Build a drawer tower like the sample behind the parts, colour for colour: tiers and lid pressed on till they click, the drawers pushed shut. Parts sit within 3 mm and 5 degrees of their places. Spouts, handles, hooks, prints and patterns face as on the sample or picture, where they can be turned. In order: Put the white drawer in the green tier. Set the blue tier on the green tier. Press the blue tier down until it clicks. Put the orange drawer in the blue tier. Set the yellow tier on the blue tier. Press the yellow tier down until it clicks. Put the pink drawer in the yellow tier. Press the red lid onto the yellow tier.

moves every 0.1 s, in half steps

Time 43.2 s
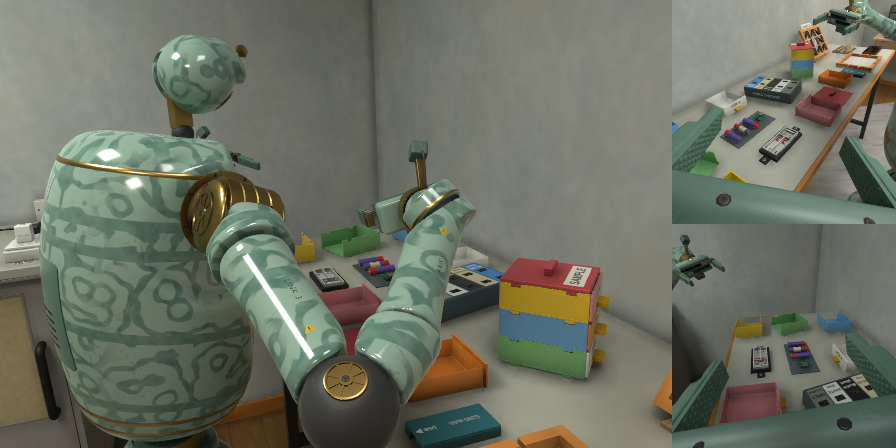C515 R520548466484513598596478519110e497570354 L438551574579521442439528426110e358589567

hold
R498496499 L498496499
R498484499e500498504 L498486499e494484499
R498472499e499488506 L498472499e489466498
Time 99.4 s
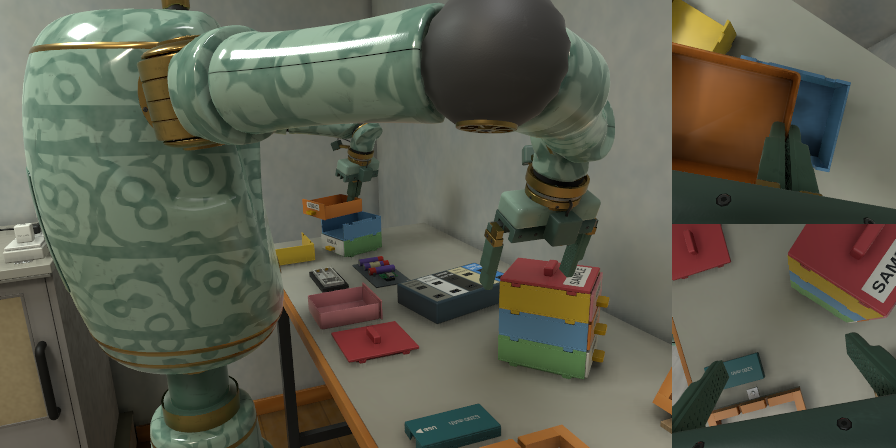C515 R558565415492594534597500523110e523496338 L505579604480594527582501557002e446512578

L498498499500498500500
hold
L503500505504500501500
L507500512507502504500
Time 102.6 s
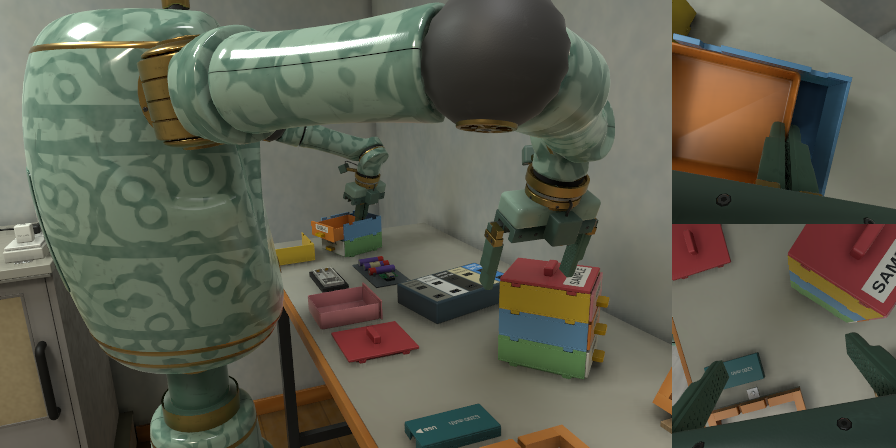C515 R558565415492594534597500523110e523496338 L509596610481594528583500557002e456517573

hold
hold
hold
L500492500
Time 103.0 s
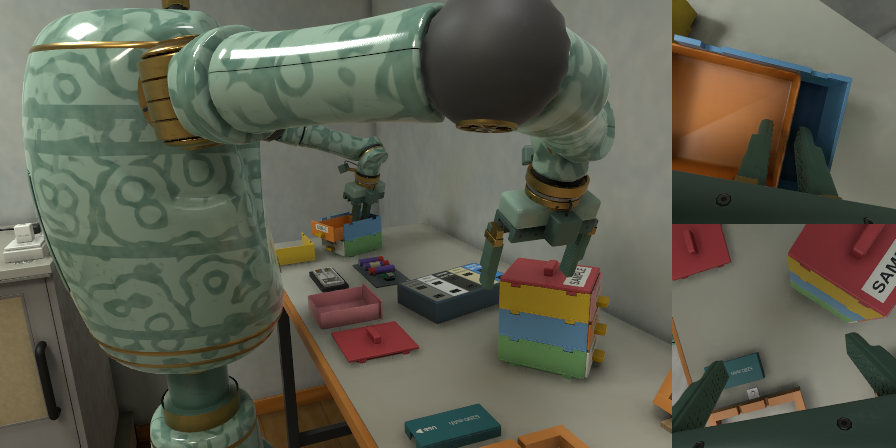C515 R558565415492594534597500523110e523496338 L509596610481594527582500557022e456517573

L500482500
L496474499
L491466495
L483470487
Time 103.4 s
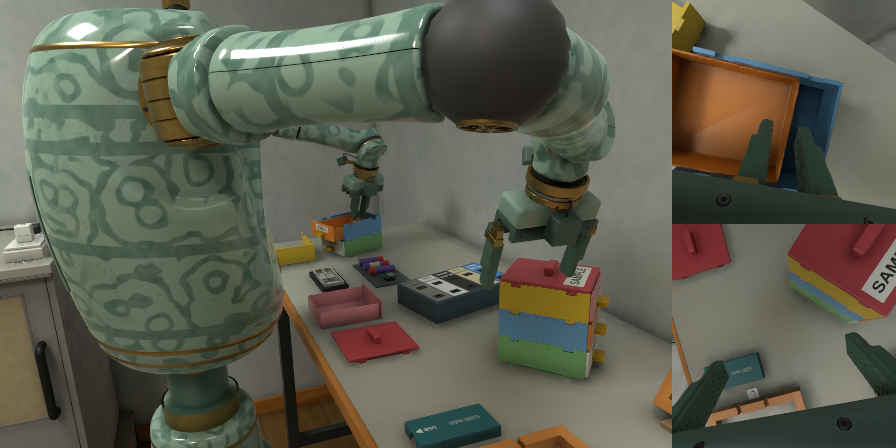C515 R559565415492594534597500523110e523496338 L508590609482594528583500556022e453514575

L470488479
L472506482
L484522489
L502524501
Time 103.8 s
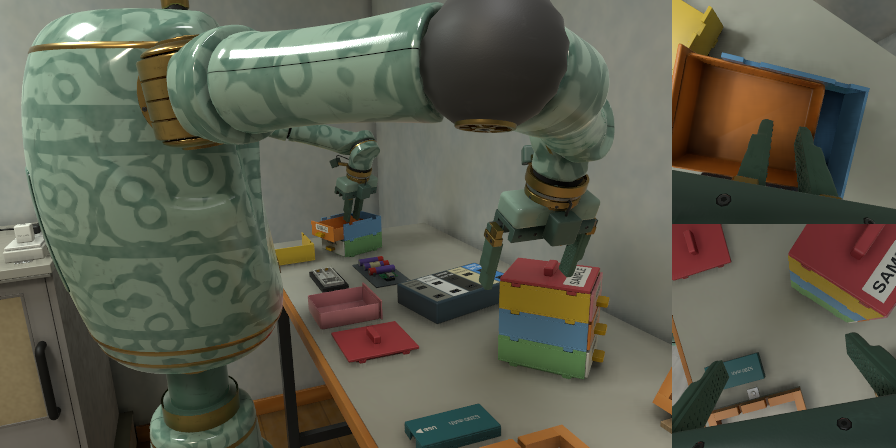C515 R558565415492594534597500523110e523496338 L504592606481594528583500556022e448514577

L516514511
L524504517
L528498520
L526498518
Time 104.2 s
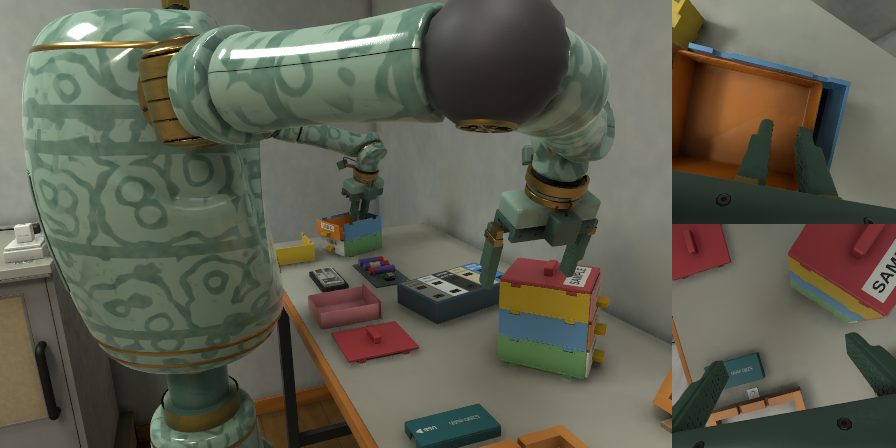C515 R558565415492594534597500523110e523496338 L509593610481594527582500557022e454516574

L520498512
L512498508
hold
hold
hold
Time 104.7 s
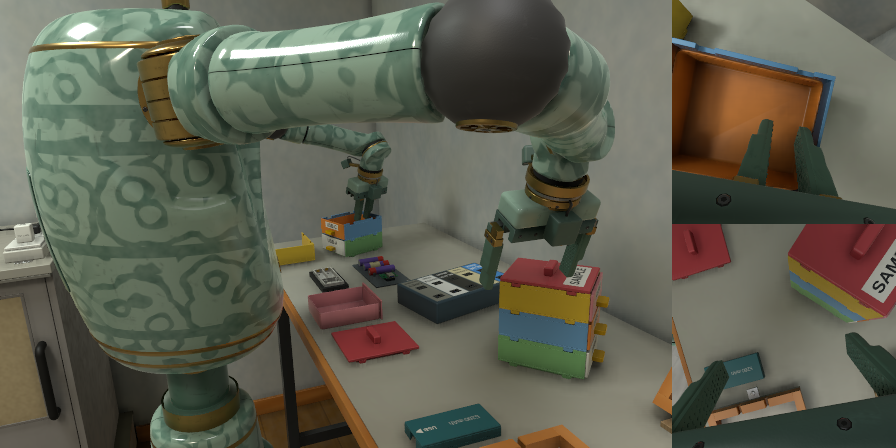C515 R558565415492594534597500523110e523496338 L512593612481594527582500557022e458516573

L498494499
L496486499
L493476496500502500500
L488468492500504500500
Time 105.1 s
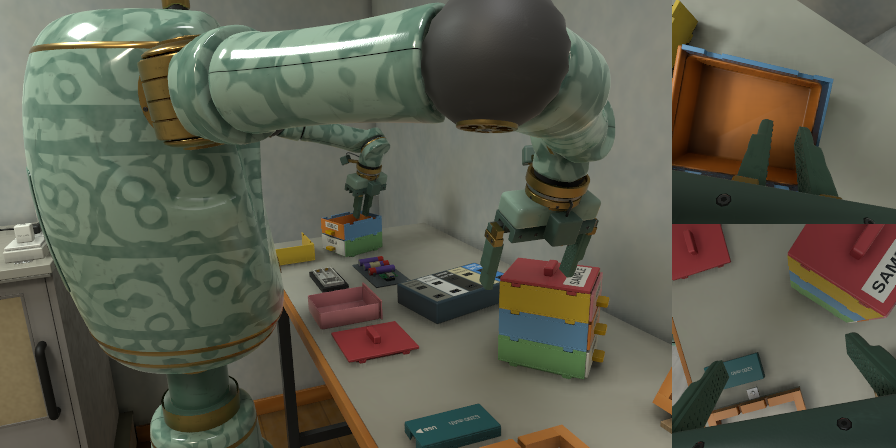C515 R559565415492594534597500523110e523496338 L511589611482594528583500556022e456515574

L482466489500510500500
L477468487500518500500
L473474486500526500500
L469482483498530501514
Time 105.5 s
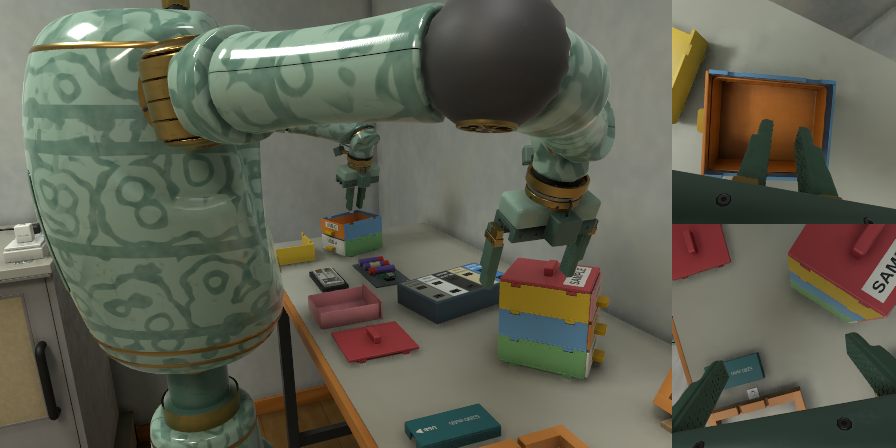C515 R558565415492594534597500523110e523496338 L506583608486594530591500542024e446510578

L468490481498534501500
L468494479500536500500
L468498479500536500500
L468498479498536499500
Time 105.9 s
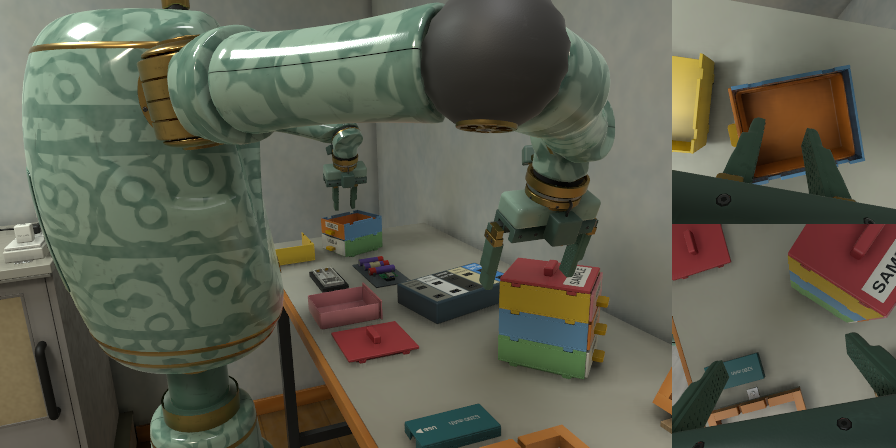C515 R558565415492594534597500523110e523496338 L499582603495595532599500516036e434508580

L467498478498536499500
L466500480500536500500
L468502481499536502500
L468500479499536502500
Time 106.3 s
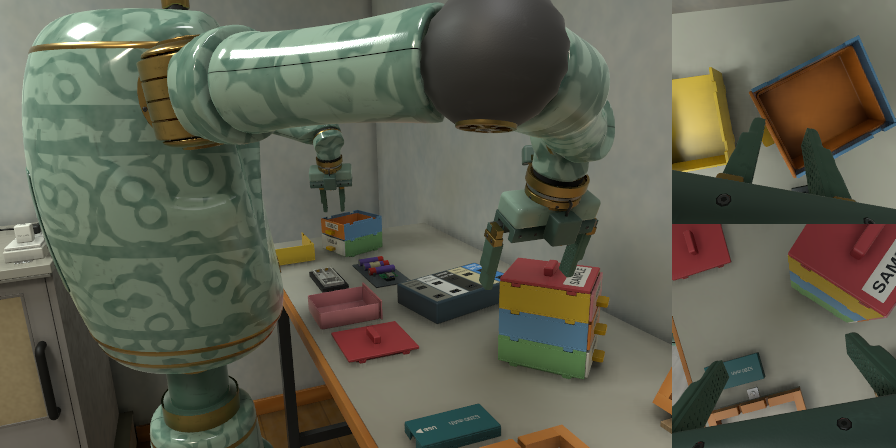C515 R558565415492594534597500523110e523496338 L492582599503595532599501488036e423505581

L468500479500536500500
L467502478498536499500
L467504478498536499500
L467504478500536500500
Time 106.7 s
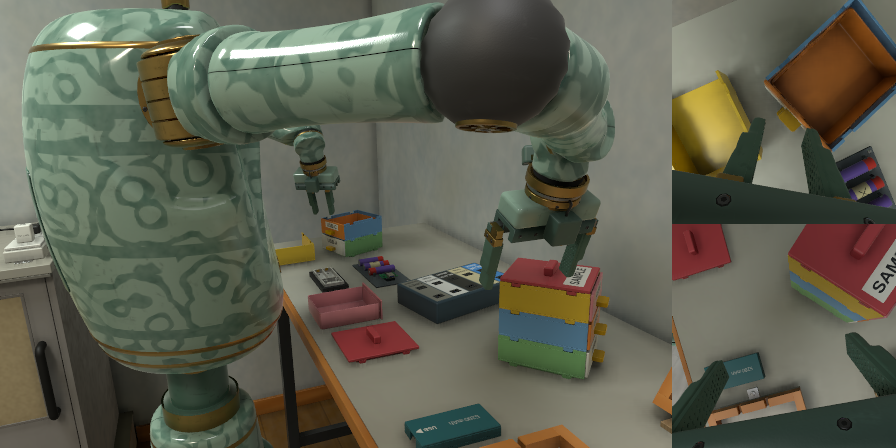C515 R558565415492594534597500523110e523496338 L484583594512595529592500462036e413502580

L467508478500536500500
L469510477500536500500
L469512477500536500500
L467514478498536501500
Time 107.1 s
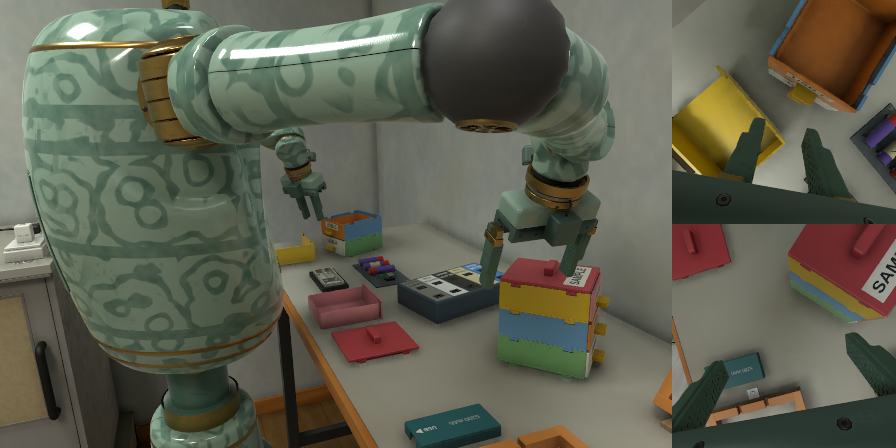C515 R558565415492594534597500523110e523496338 L477585589519595524578500438036e404499578

L467514478498536501500
L467514476500536500500e466492489
L467514476500536500500e466494487
L467512478500536500500
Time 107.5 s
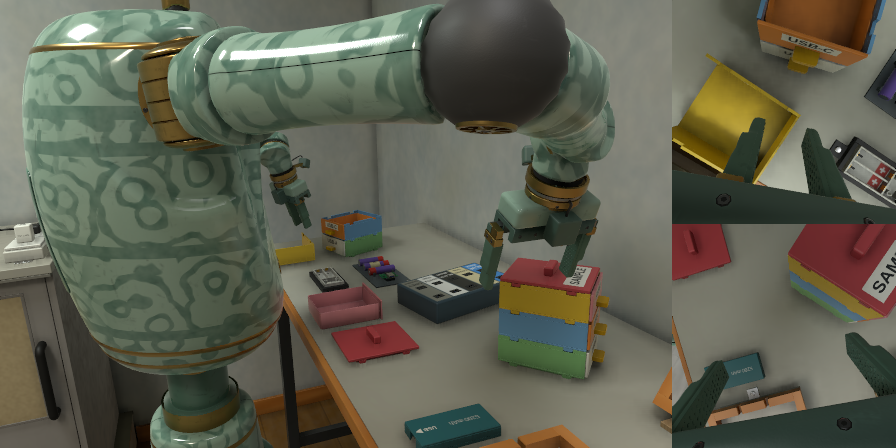C515 R558565415492594534597500523110e523496338 L470588584525595518558500419036e397497575

L467512478500536500500
L467514478500536500500
L470512479500530500500
L478508483500524500500
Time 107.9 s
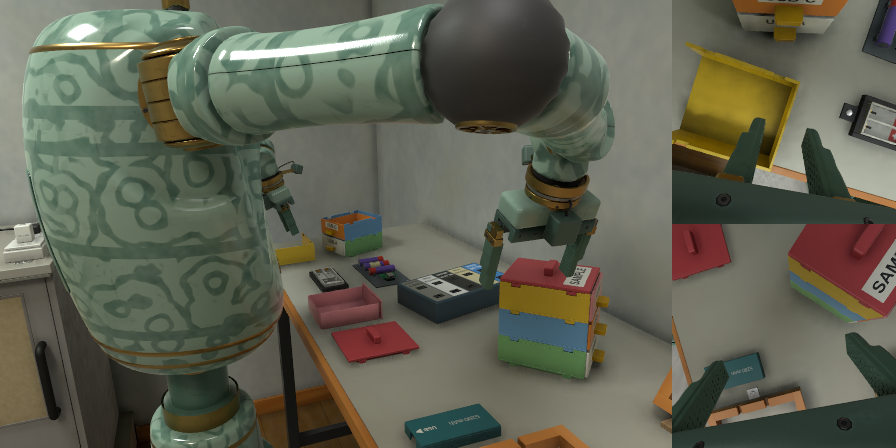C515 R558565415492594534597500523110e523496338 L464591579529595511537500407036e391494573

L484506489500518500500
L489504493498510499500
L495502496498504501500
L498500499499502502500
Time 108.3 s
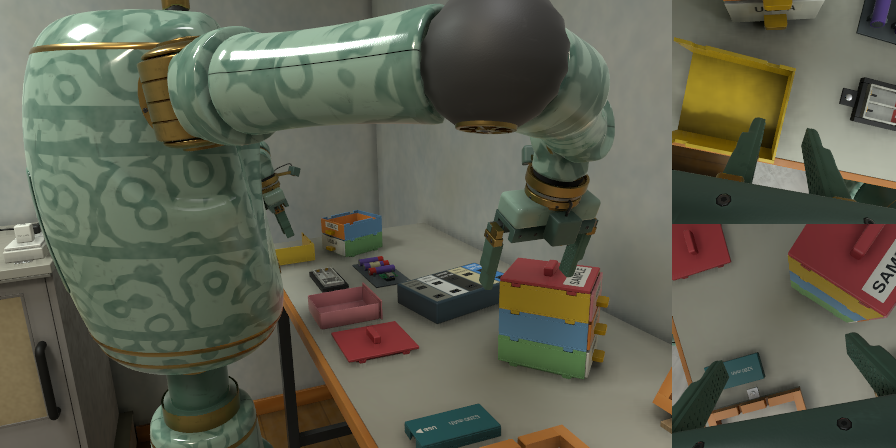C515 R558565415492594534597500523110e523496338 L462592578529595508530499405036e390493572

L500500500
hold
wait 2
L502510501
L504522501
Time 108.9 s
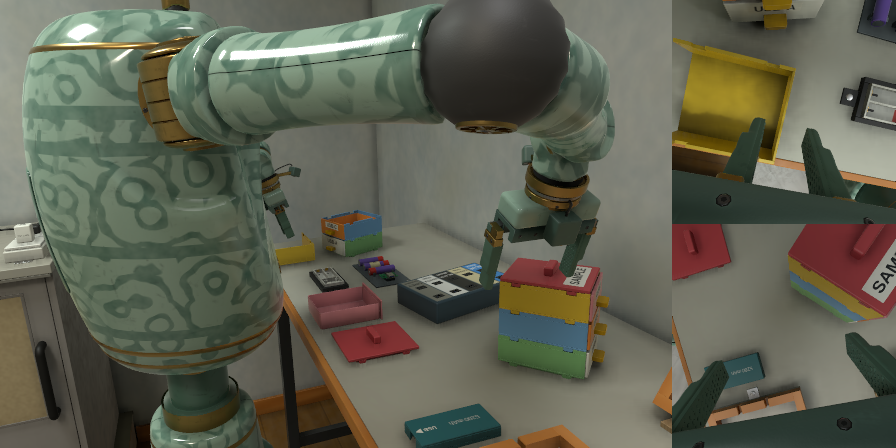C515 R558565415492594534597500523110e523496338 L462593578529595508530499404036e391493572

L506534502
L508542502
L506544502
L506538502
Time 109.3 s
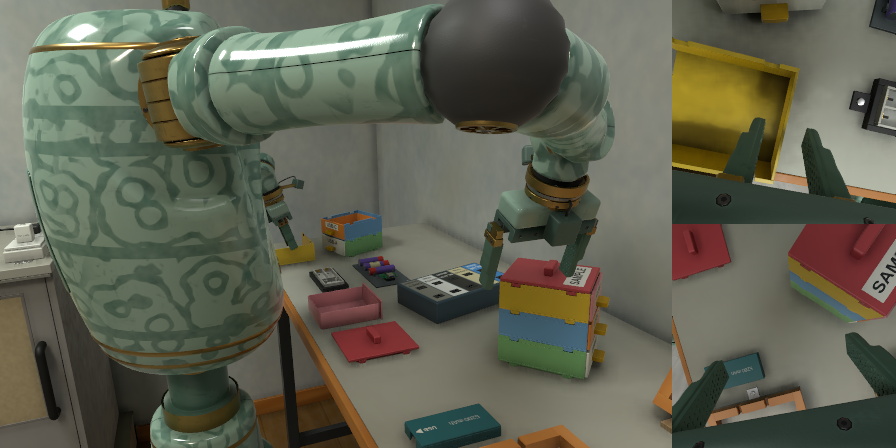C515 R558565415492594534597500523110e523496338 L463602579529595508530499404036e397497575

L504526501
L502516501
L499508502
hold
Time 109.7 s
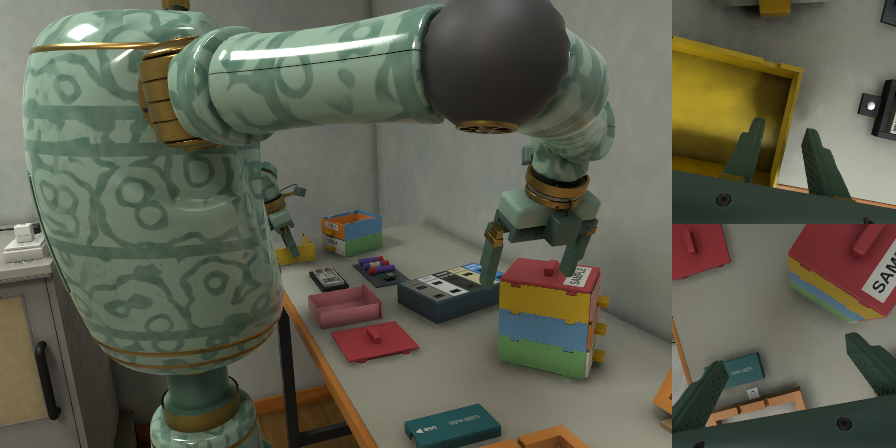C515 R558565415492594534597500523110e523496338 L464606579529595508530499404036e400499577

hold
hold
L500498500500500500464
hold
hold
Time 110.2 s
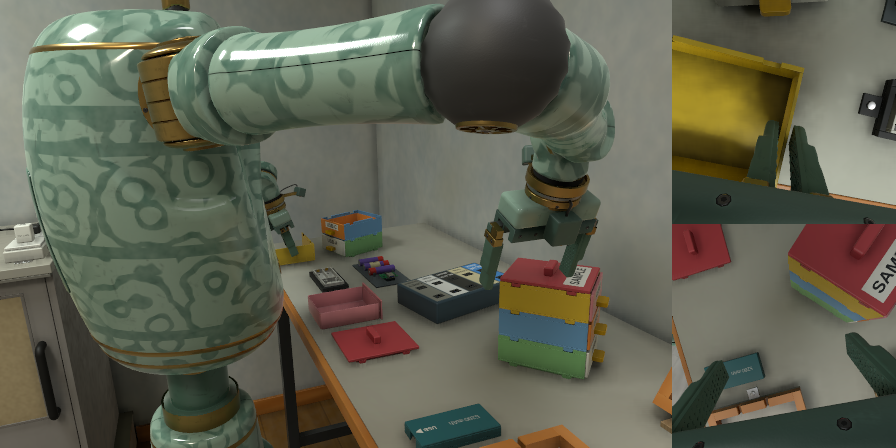C515 R558565415492594534597500523110e523496338 L464606579529595508530499404002e400499576

hold
L501496498
L499492498
L500480500500498500500
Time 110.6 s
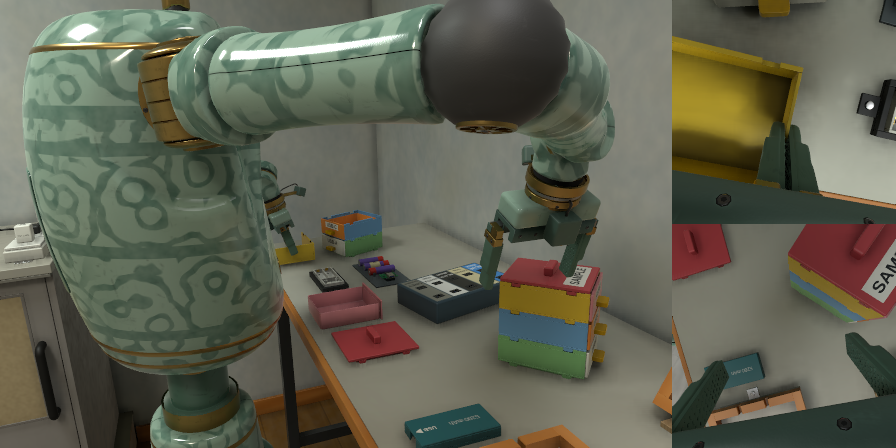C515 R558565415492594534597500523110e523496338 L464605579529595508530499404002e399499576

L505466504500494500500
L510450509500488500500
L514436510501482498500
L519430514500476500500
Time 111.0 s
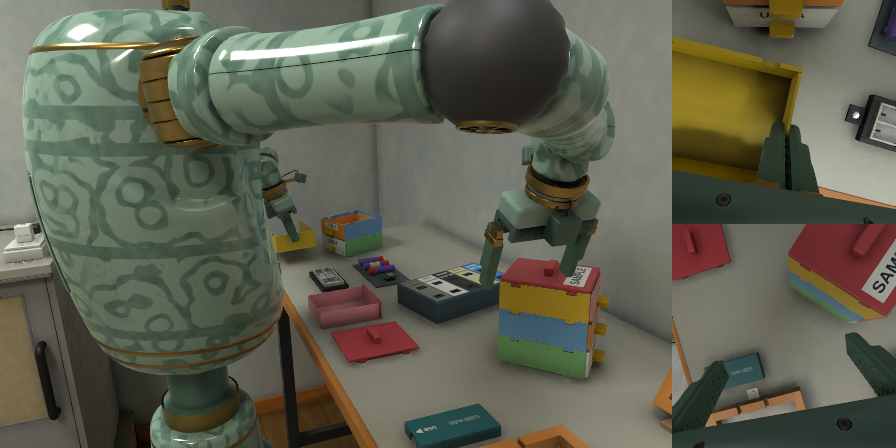C515 R558565415492594534597500523110e523496338 L466595580528595511538499407002e395496575

L524430517500470500500e483496493
L528434518500466500500
L528442520500464500500
L526454520500464500500
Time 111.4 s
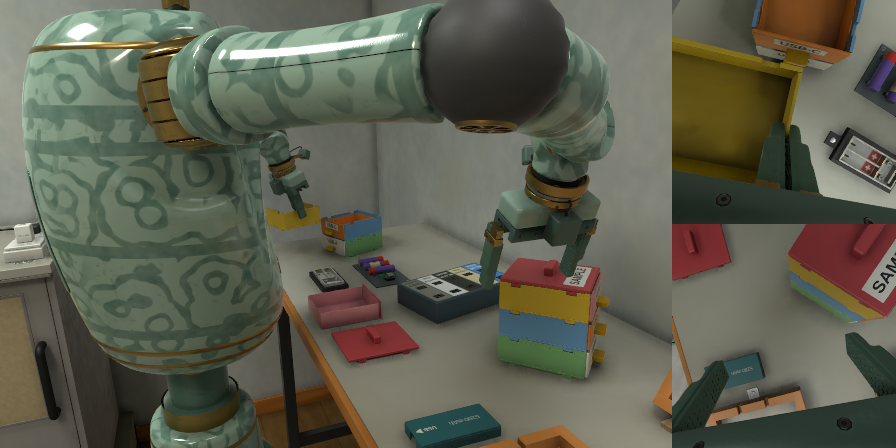C515 R558565415492594534597500523110e523496338 L472581584524595517560499420002e394495574

L528466520502464501500
L528480520502466501500
L528488520500466500500
L528494520500464500500
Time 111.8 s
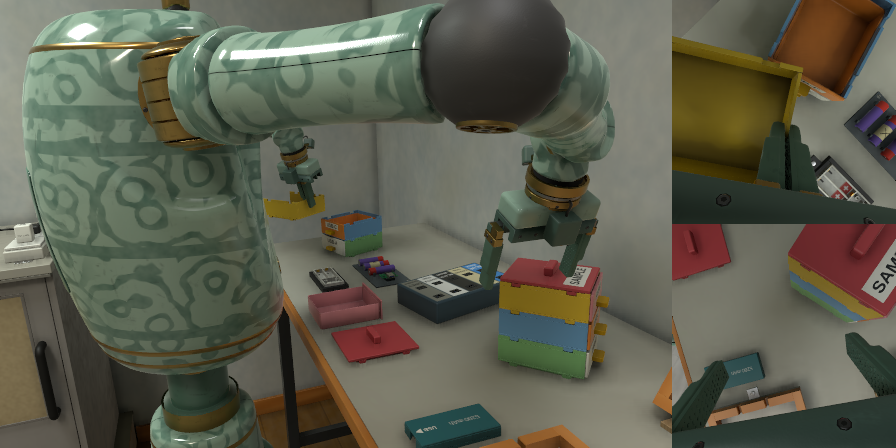C515 R558565415492594534597500523110e523496338 L478576589518595523579500438002e400498577

L528498518500464500500
L526498518500466500500
L526498518502466501500
L526500518502464501500
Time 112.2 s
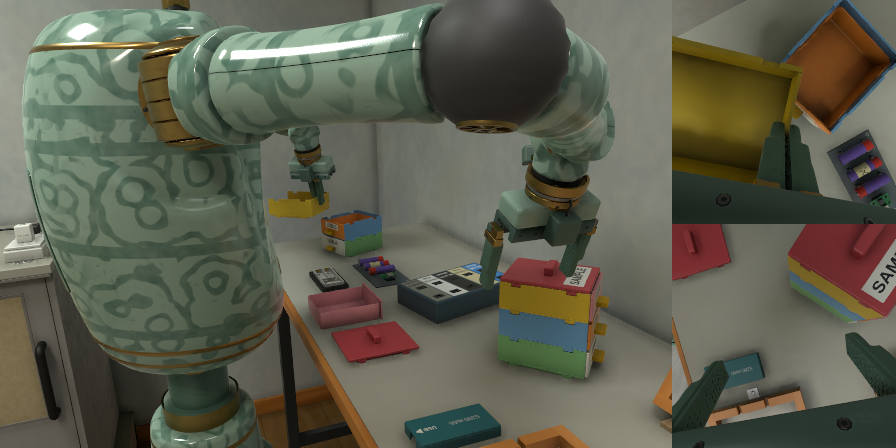C515 R558565415492594534597500523110e523496338 L484575593511595528592500462002e409501579

L526500518500464500500
L524498517500466500500
L524498517502466501500
L526498518502464501500
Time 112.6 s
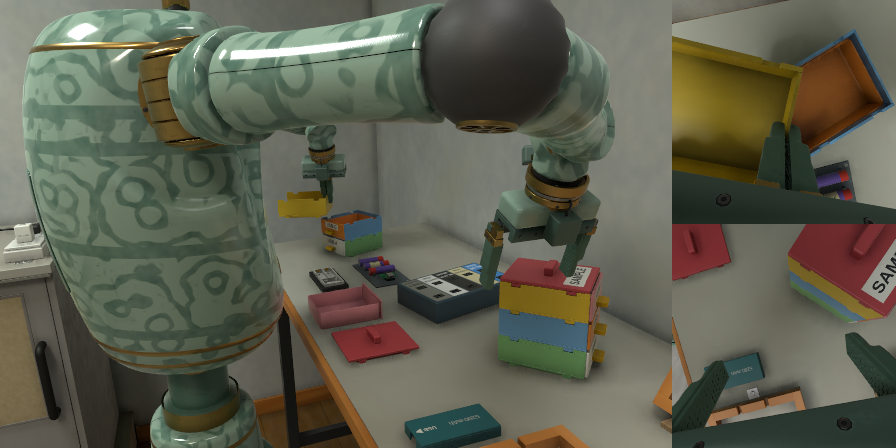C515 R558565415492594534597500523110e523496338 L490576597503595530599501488002e418503581

L527498516500464500500
L527498516500466500500
L526498518500466500500
L526498518502464499500e548502499
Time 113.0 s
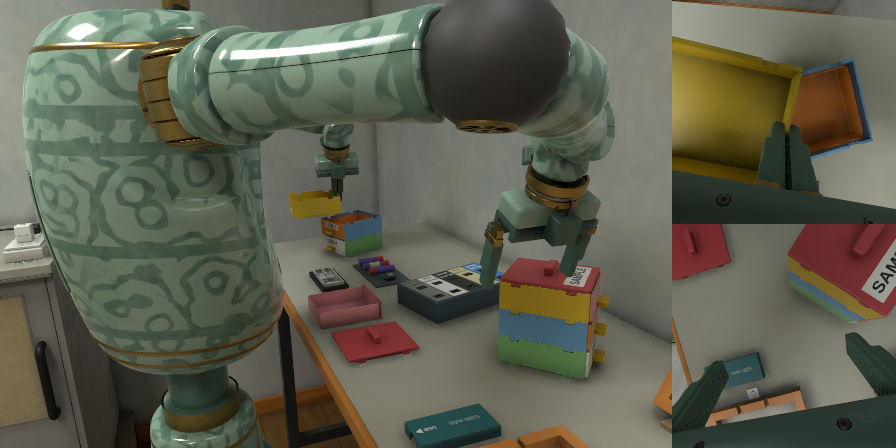C515 R558565415492594534597500523110e523496338 L496575601494595530599501515002e428506581

L526498518502464499500
L525498515500466500500
L525498515500466500500
L523498515500468500500
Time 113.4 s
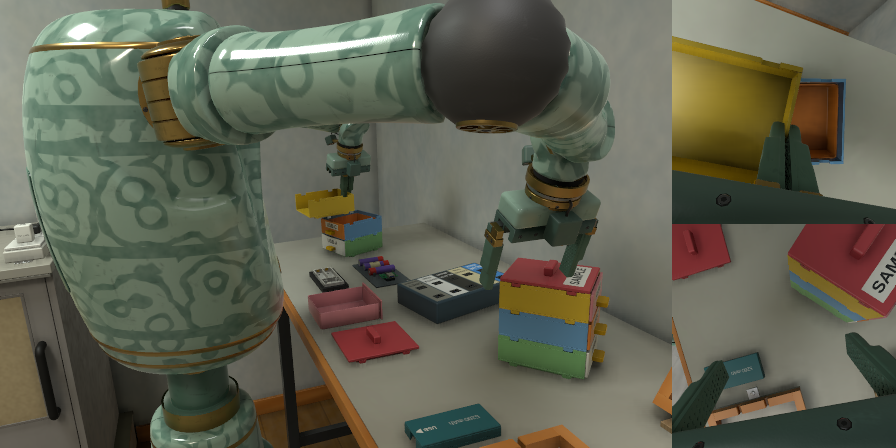C515 R558565415492594534597500523110e523496338 L502575605487595528591501541002e439507580

L520498512500474500500
L514498508502480501500
L509498507502488501500
L503498503500494500500
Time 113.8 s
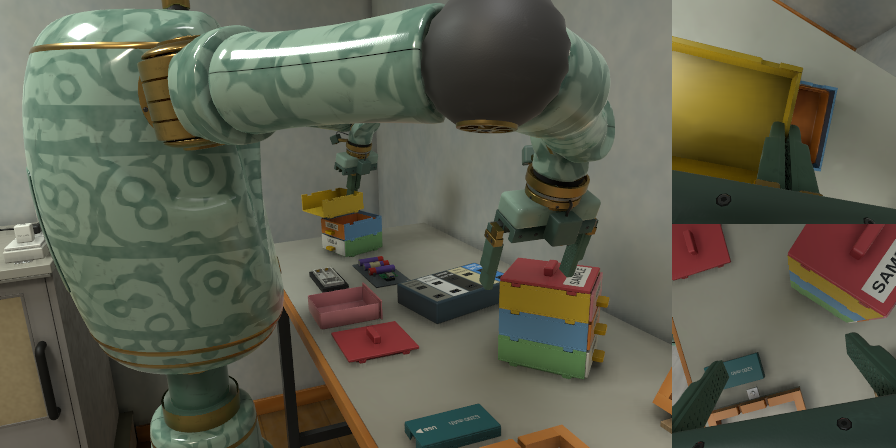C515 R559565415492594534597500523110e523496338 L505575607482595526584500555002e445508579

L502498501
hold
L500500500500500500500
hold
L502500501
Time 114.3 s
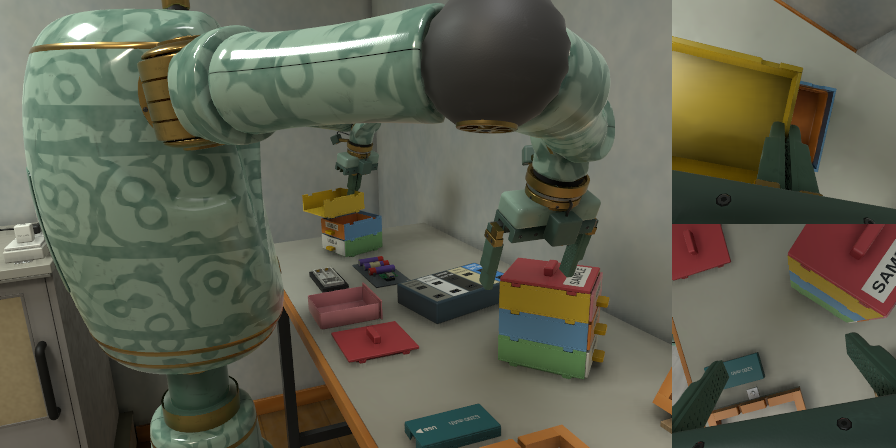C515 R558565415492594534597500523110e523496338 L505575607482595526583500556002e446508578

L507500504
L519502514
L532506526500498500500
L540510530
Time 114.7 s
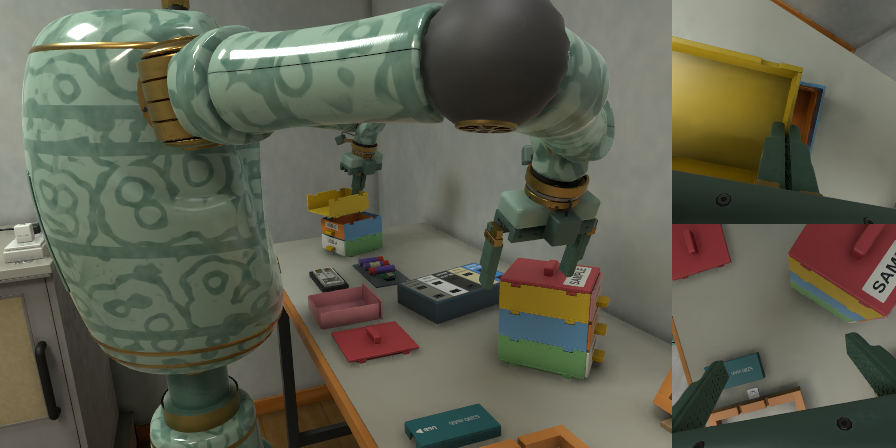C515 R558565415492594534597500523110e523496338 L510576610482595525583501556002e452509577

L542510530
L535510524502500501500
L522512517
L510512509
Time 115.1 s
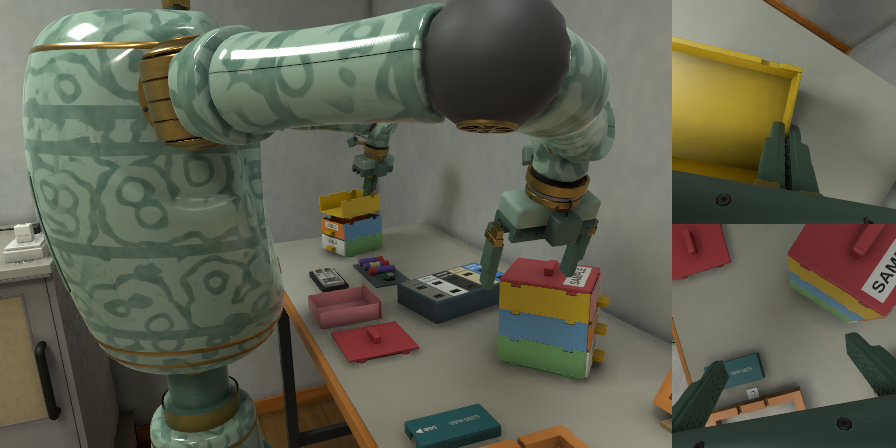C515 R559565415492594534597500523110e523496338 L517579616481595526582501557002e463511571

L503508503
L500506500
L498508499
L498510499
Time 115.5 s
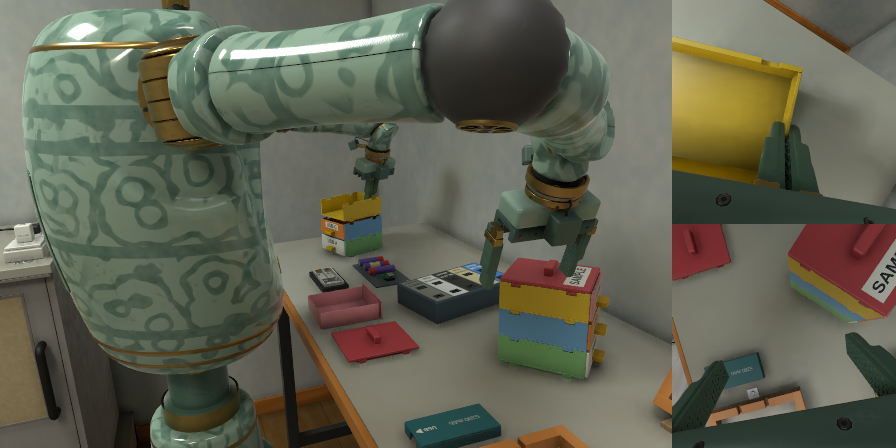C515 R558565415492594534597500523110e523496338 L518581616481595526583501556002e464513570

L498508499
L498506499
hold
hold
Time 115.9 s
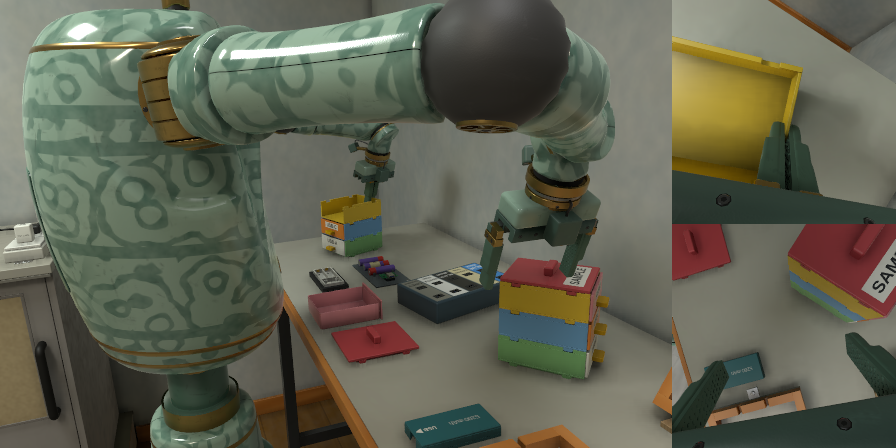C515 R558565415492594534597500523110e523496338 L517582616481595526583501556002e465513570

L500500500500500500540
L500500500500500500540
L500500500501500498540
L500498500501500498527
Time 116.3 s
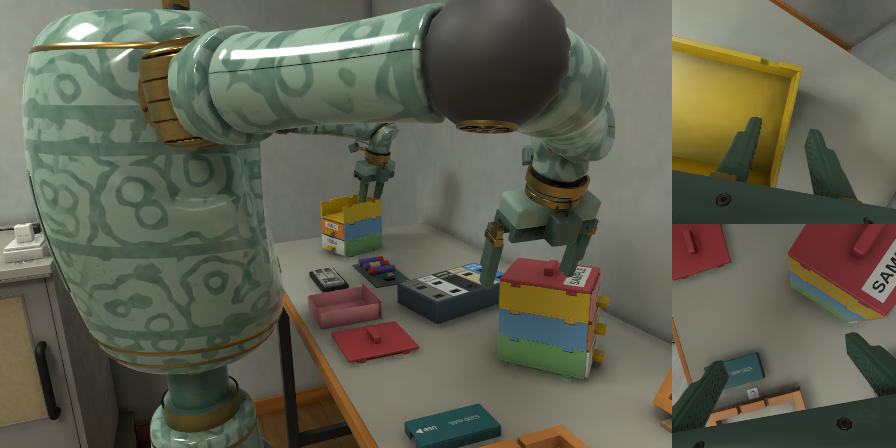C515 R559565415492594534597500523110e523496338 L518583616482595526583500556042e464513570

L498498499
hold
hold
hold
L498500499
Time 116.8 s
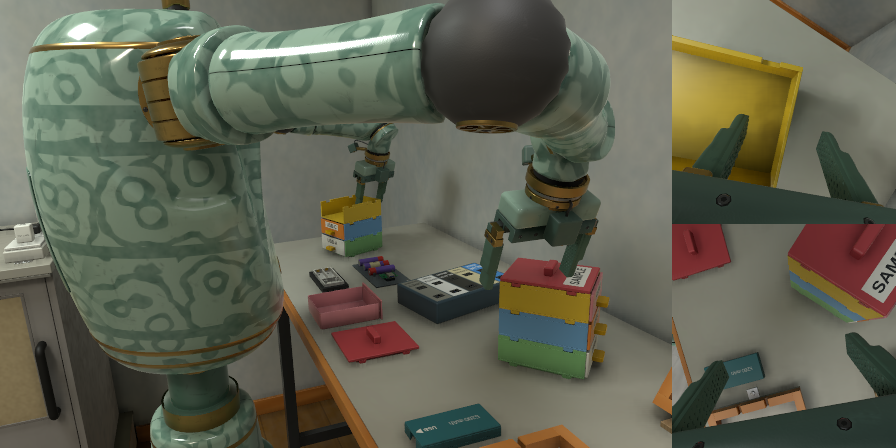C515 R558565415492594534597500523110e523496338 L517582616482595526583500557065e464513570

L492502498
L487506496
L479512494
L475516493
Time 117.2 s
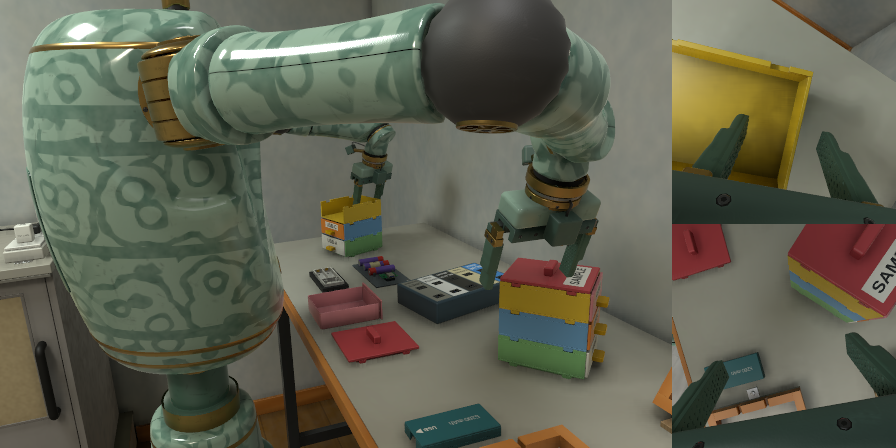C515 R559565415492594534597500523110e523496338 L515584615482595526582500557065e461514572

L475514491
L479512492
L488514497
L496518501
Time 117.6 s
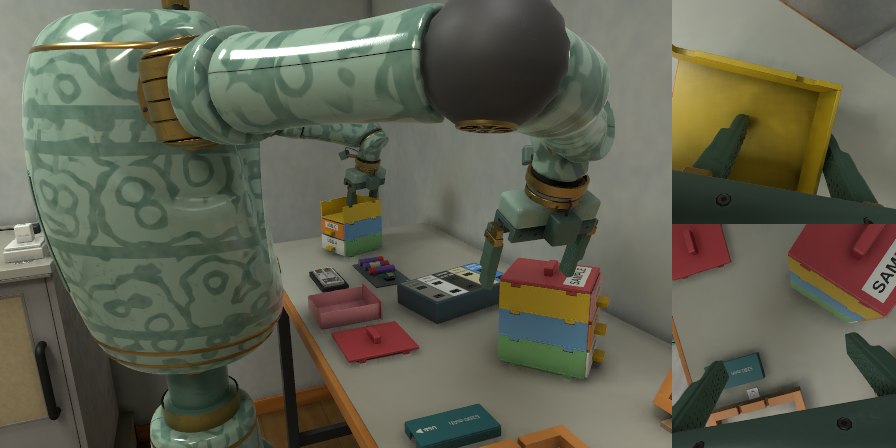C515 R558565415492594534597500523110e523496338 L511587614482595526583500556065e456515574

L498520501
L498528501
L497532503
L497534503
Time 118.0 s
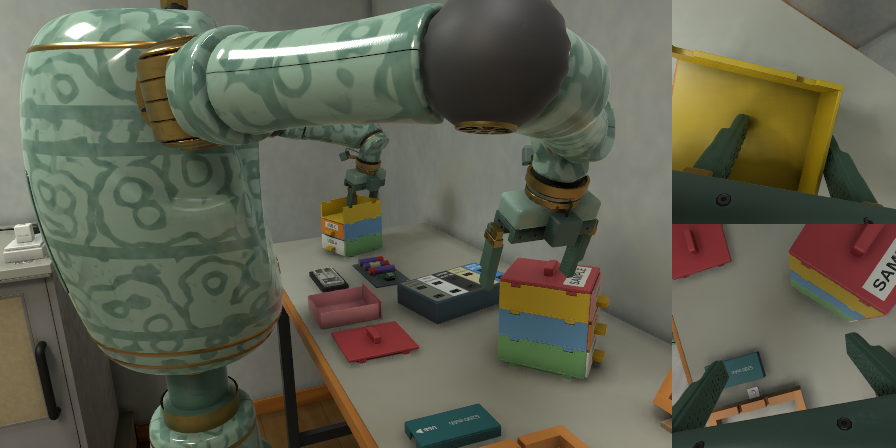C515 R558565414492594534597500523110e523496338 L511588614481595526583501556065e457515573

hold
L501504504500500500500
hold
hold
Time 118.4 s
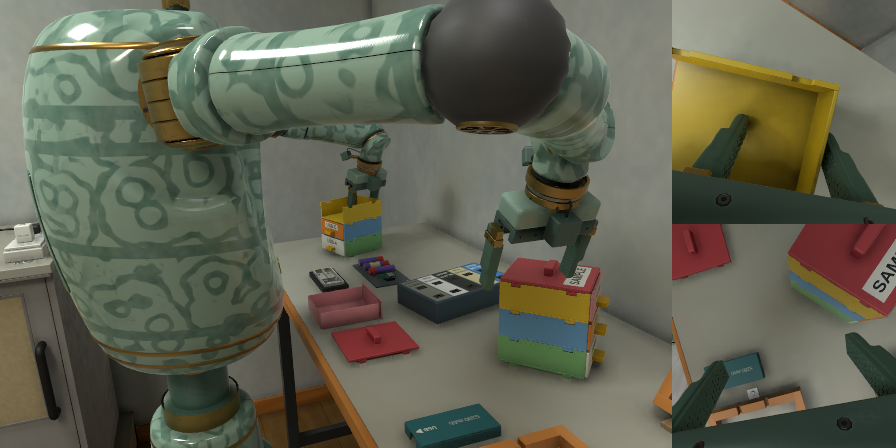C515 R559566415492594534597500523110e523496338 L511588614480595524582503556065e458515573

hold
hold
L501498502
L504490501503500497500
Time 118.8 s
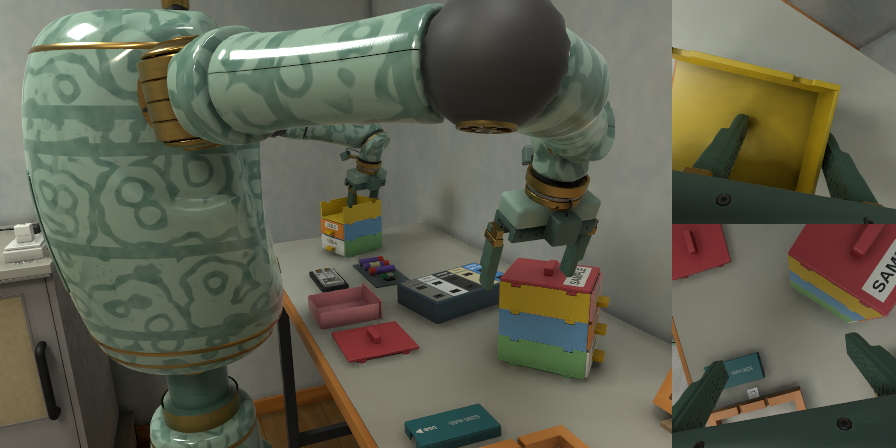C515 R558565415492594534597500523110e523496338 L511588614481595525582502557065e458515573

L510474503
L513460504
L520450501501502498500
L521446498501506498500
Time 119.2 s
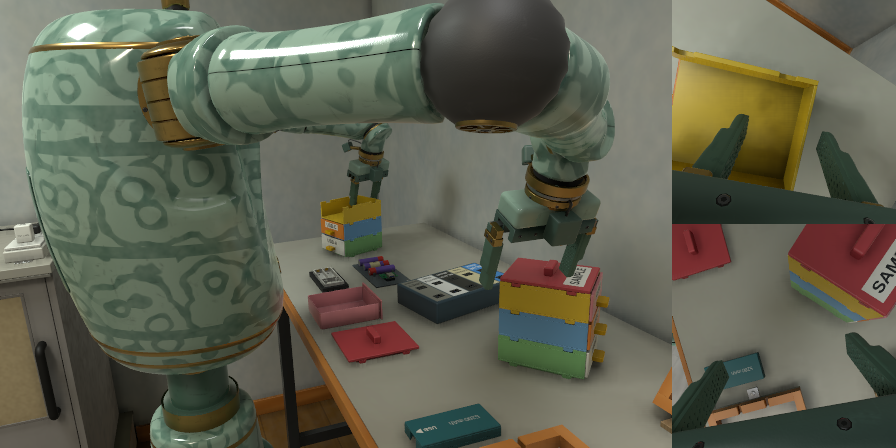C515 R558565415492594534597500523110e523496338 L514580615483595526583500556065e458512574

L517454490502512501500
L512464485502520501500
L507478475500526500500
L501488467500532500484
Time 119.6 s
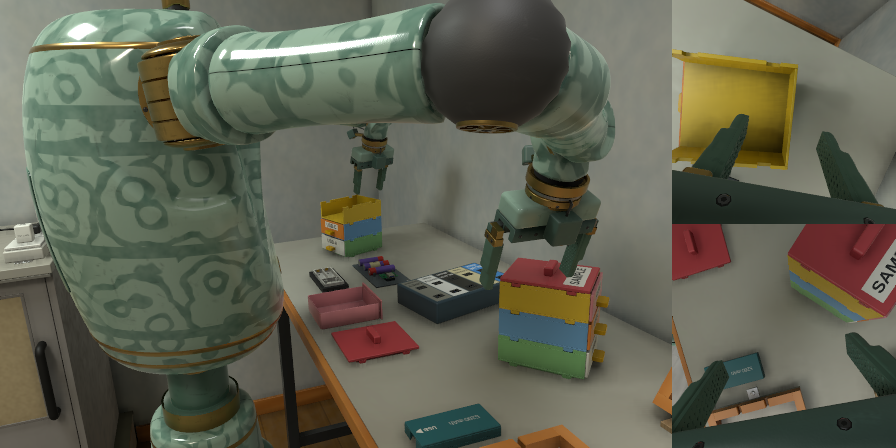C515 R558565415492594534597500523110e523496338 L517572611487595529590499544065e456508575

L497494464500534500500
L498496462500534500483
L498498462499536502500
L498498462499536502500
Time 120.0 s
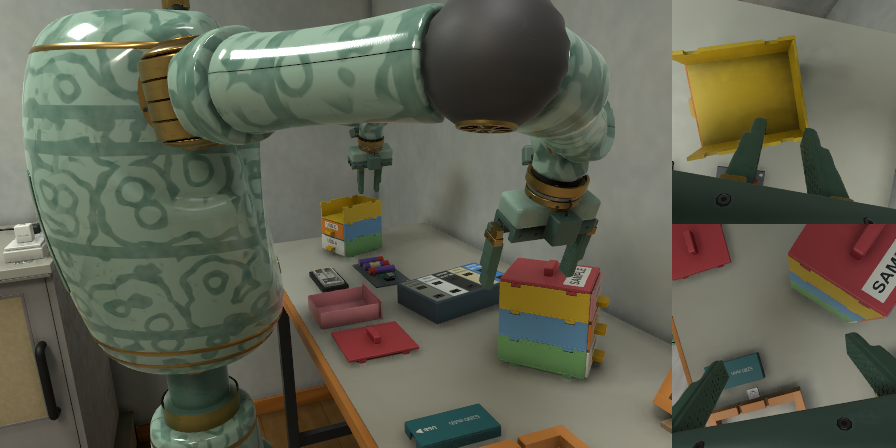C515 R558565415492594534597500523110e523496338 L517571603494595532598500519034e449507578

L498500462500534500500
L499500460500534500500
L498500462498536499500
L499500460498536499500
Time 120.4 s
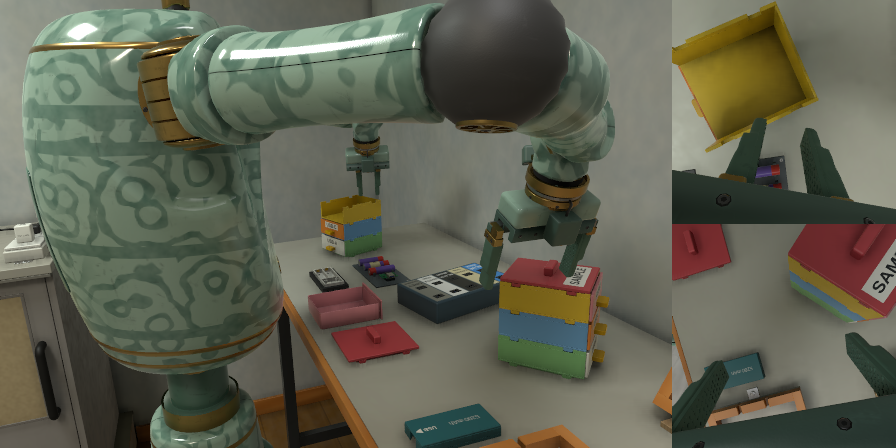C515 R558565415492594534597500523110e523496338 L517572595503595532600500492034e444506579

L500500461500534500500
L498500462500534500500
L498502462500536500500
L499504460499536502500
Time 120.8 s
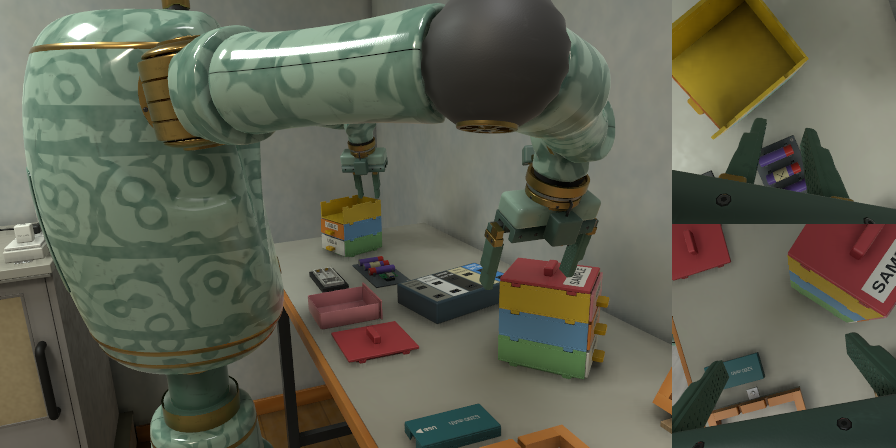C515 R558565415492594534597500523110e523496338 L517572586511595530594500465034e440506580

L499506460499536502500
L499508460500534500500
L499510460500534500500
L499510460500536500500
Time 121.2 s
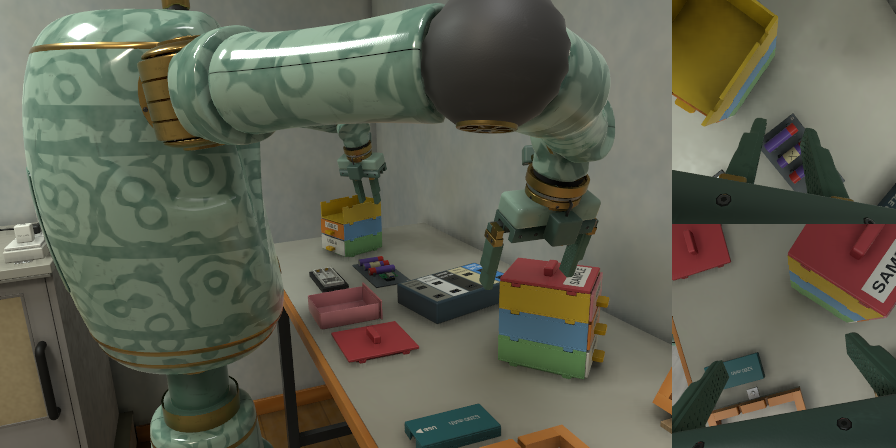C515 R558565415492594534597500523110e523496338 L516574577518595526581501442034e438507580

L497510460500536500500
L497512460500536500500
L499512458500536500500
L499512458500534500500
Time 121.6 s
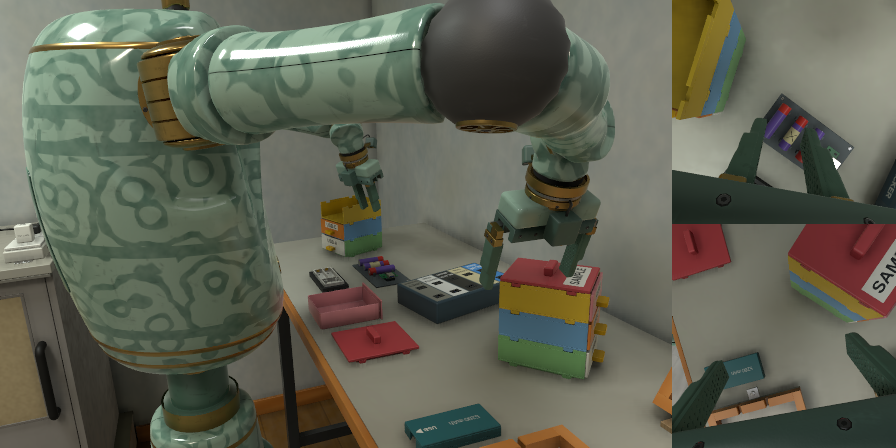C515 R558565415492594534597500523110e523496338 L516576568524595520562501422034e436507580

L497512460500534500500
L497512460500536500500
L497512458500536500500
L497510458500534500500
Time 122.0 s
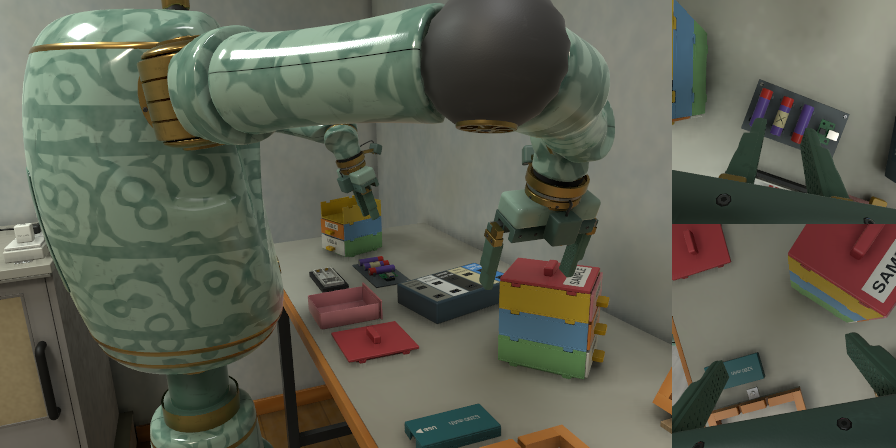C515 R558565415492594534597500523110e523496338 L515579559529595513539501408034e435508580

L497510458500534500500e506494500
L497512460500536500500e506494500
L497510460500536500500e502506499
L495512459499536502500e504506499
